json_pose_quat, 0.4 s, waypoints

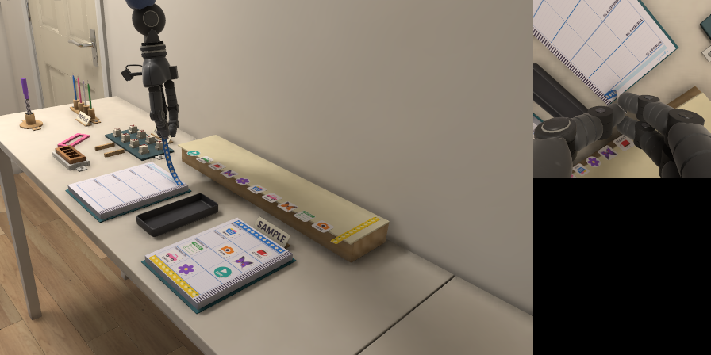R 807 11 91, 4 -20 -98, 61 78 -14, 0, tips 0 -9 177, 15 5 178, -15 4 178. Camera 380 -1062 530, 51 74 -44, 84 -55 5
{"arm": {"position": [0.807, 0.011, 0.091], "rotation": [0.049, 0.321, 0.942, -0.089], "gripper": 0.000, "thumb": [0.000, -0.009, 0.177], "index": [0.015, 0.005, 0.178], "middle": [-0.015, 0.004, 0.178]}}

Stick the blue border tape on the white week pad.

{"arm": {"position": [0.803, 0.035, 0.058], "rotation": [0.048, 0.322, 0.942, -0.084], "thumb": [0.000, -0.006, 0.175], "index": [0.015, 0.003, 0.178], "middle": [-0.015, 0.002, 0.178]}}
